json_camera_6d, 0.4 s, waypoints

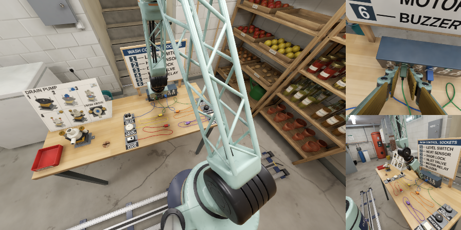R -131 -148 949, -15 13 98, 95 -24 18, 26. Camera 745, 0 -59 -81
{"arm": {"position": [-0.131, -0.148, 0.949], "rotation": [-0.256, -0.963, 0.088, 0.954, -0.237, 0.181], "gripper": 0.026}}

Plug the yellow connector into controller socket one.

{"arm": {"position": [-0.127, -0.145, 0.915], "rotation": [-0.201, -0.975, 0.099, 0.972, -0.186, 0.144], "gripper": 0.026}}
